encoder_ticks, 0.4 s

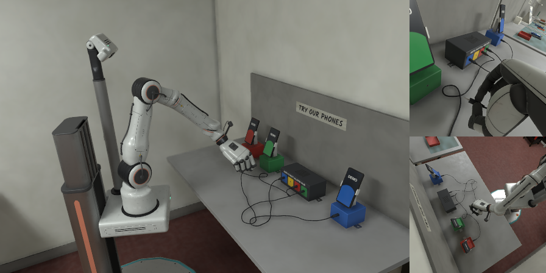R joints -35 12 122 -76 52 125, 582 202 853, 27 16 -95, 62 -78 5, 0, tips 25 53 154, 27 77 156, 9 64 89, -15 61 79, -31 59 72. Torso joints 419. Base. Camera 348 -1332 1697, 2 92 -38, 100 -5 -7
1645,2185,3438,1183,2641,3468,0,25,53,154,27,77,156,9,64,89,-15,61,79,-31,59,72,419,0,0,2048

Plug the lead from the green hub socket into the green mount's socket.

1591,2322,3255,1257,2841,3513,0,27,73,143,30,59,145,9,64,89,-14,60,79,-30,59,73,419,0,0,2048
